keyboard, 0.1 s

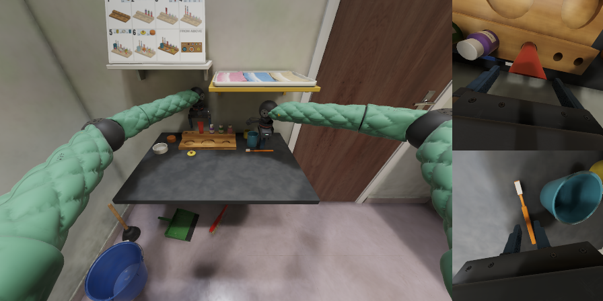R 197 460 710, -1 99 10, 0 -10 99, 26. L -167 442 905, 0 99 12, -100 0 1, 110. Base. Head 0 34. Camera 511, 0 58 82, 100 0 0

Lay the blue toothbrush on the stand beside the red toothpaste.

L> d1
